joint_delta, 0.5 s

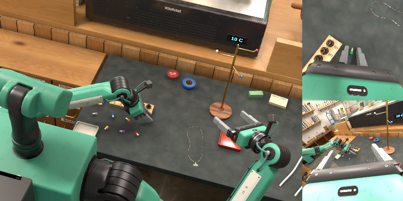R joints 7 42 47 108 -71 89 -25, 472 -510 317, 66 73 -16, 69 -68 -23, 110. L joints 57 -1 -66 74 -128 65 0, 642 -206 33, 25 -52 -82, -90 -43 0, 23. Torso joints 599. Camera -686 -450 1524, 68 12 -72, 26 -96 8

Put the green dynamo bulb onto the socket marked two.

L492502493484514481459500
